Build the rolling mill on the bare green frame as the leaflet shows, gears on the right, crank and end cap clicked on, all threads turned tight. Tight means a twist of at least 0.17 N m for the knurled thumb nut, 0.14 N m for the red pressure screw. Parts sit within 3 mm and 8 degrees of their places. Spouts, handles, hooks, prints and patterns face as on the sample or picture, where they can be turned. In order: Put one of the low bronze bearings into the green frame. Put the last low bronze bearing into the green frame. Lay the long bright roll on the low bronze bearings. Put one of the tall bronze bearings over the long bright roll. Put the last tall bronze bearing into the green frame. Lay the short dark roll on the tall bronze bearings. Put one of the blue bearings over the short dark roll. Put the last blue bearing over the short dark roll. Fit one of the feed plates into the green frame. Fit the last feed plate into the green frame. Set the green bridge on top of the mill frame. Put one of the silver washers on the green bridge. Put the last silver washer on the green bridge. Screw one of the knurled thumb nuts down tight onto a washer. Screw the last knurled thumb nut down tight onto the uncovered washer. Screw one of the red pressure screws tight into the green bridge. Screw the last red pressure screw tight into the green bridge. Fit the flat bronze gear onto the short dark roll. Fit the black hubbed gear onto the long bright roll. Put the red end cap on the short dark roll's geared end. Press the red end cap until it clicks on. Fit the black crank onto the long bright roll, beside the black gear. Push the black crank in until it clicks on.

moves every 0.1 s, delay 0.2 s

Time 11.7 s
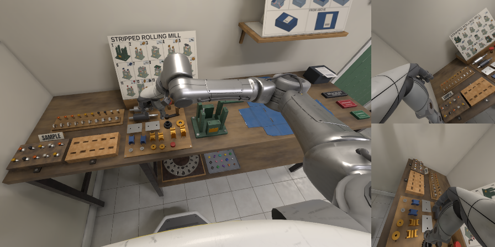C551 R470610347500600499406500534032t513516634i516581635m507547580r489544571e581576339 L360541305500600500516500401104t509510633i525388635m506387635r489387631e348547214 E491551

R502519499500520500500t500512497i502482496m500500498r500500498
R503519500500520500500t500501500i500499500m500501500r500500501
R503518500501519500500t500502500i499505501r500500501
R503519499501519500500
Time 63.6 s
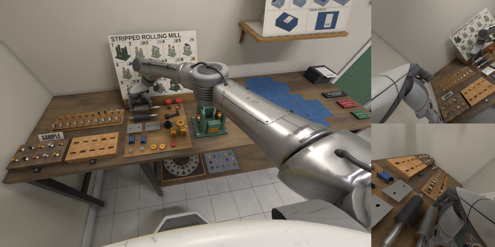C551 R441641391498600499402498483059t510500633i516603636m507547580r489543571e521565336 L361540304500600500516500401104t509510633i525388635m506387635r489387631e348547214 E491551

Rt501506500
Rt501504500i500497500
R502499498t501504500i500497500
Rt501505500i500497500
Ri500497500
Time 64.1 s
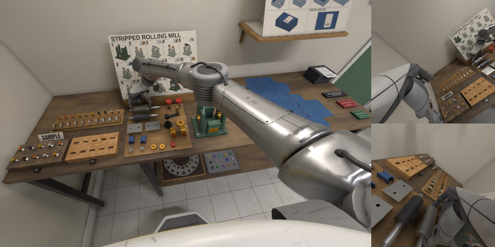C551 R441641391498600499402498483053t511504634i516599636m507547580r489543571e521564336 L361540305500600500516500401104t509510633i525388635m506387635r489387631e348547214 E491551

Rt500506500i500495500
Rt501522499i501478500m500500497r500501497
Rt503538495i503462496r500500497
Rt503544492i504455493m500500496r500500497
Rt504544491i504454491m500500497r500500497
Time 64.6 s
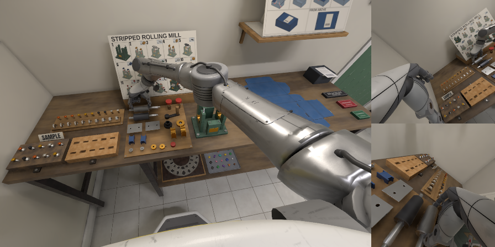C551 R441641391498600499402498483049t511507634i516597636m507547580r489544571e520564336 L361540305500600500516500401104t509510633i525388635m506387635r489387631e348547214 E491551

Rt503544491m500500497r500500497
Rt503544491m500500497r500500497
Rt503543491m500500497r500501497
R503498497t503543491m500500497r500501497
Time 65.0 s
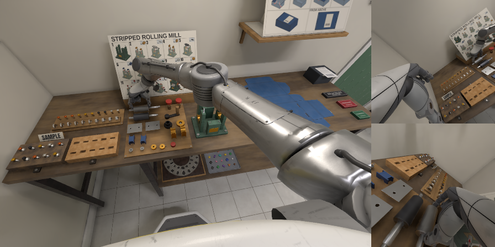C551 R441641391498600499402498483047t512509634i518597636m507547575r489544566e520564336 L361540305500600500516500401104t509510633i525388635m506387635r489387631e348547214 E491551

R503492497t503543491m500500497r500501497
R503483498t503543491m500500497
R502467498t503544491m500501497r500501498e511479507
R503453497t504544491e513470510
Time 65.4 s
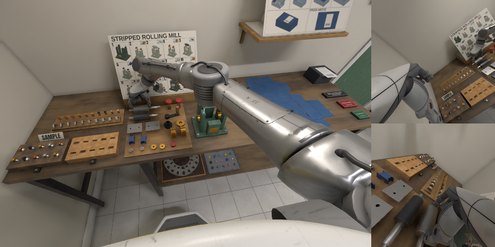C551 R441640391499600499402499483047t512508634i518597636m507547571r489545562e522564336 L361540304500600500516500401104t509510633i525388635m506387635r489387631e348547214 E491551

R513444494t504544491r500501499
R525446492t504544491
R539455489499500500500t504544491e550463513
R548467487498500500500t504544491e553467508
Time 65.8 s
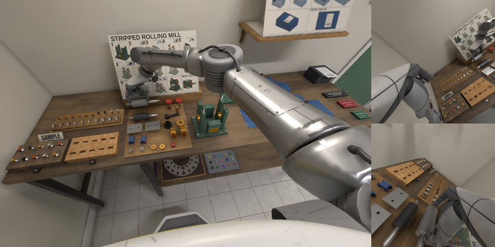C551 R443626390498600500402498483048t512508634i518596636m507548568r489546560e531553340 L361540304500600500516500401104t509510633i525388635m506387635r489387631e348547214 E491551

R554476486497500500500t504544491e555474504
R555479485t504544491e554482502
R555481485498500500500t505544491e552483498
R555481485498500499500t505544491e549485495
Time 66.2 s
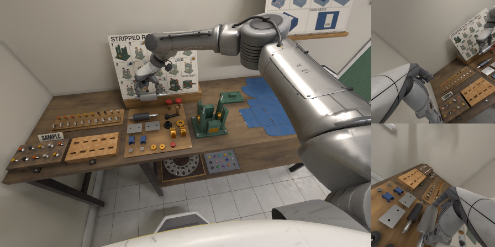C551 R460613386498600498402498483048t512508634i518596636m507548568r489546560e554538344 L361540304500600500516500401104t509510633i525388635m506387635r489387631e348547214 E491551

R555481485498500499500t505544491e547485492
R555481486498500499500t505544491e545488490
R555481486498500500500t505544491e545489487
R556482486497500500500t505544491e545491484
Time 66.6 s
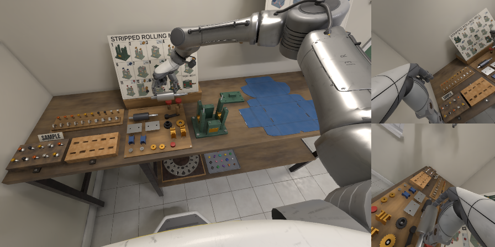C551 R482607380499600496401498483048t512508634i518596636m507548568r489546560e576531342 L360540304500600500516500401104t509510633i525388635m506387635r489387631e348547214 E491551

R556481486t505544491e543491482
R555481486498499499500t505544491e541492480
R555481485498499499500t505544491e539493478
R554482486498500499500t506544491e537494477
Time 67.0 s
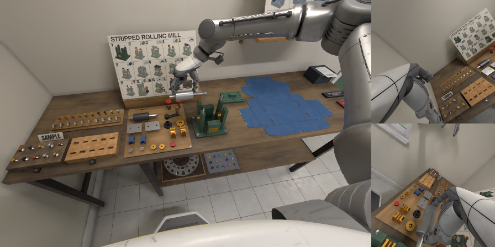C551 R504601374499600494401498483048t512508634i518596636m507548568r489546560e596526335 L360540304500600500516500401104t509510633i525388635m506387635r489387631e348547214 E491551

R550491487498500499500t506544491e532498479
R544502489t506544491e525502483
R529511493t506544491e514508492
R514513497499500500500t506544491e503508500
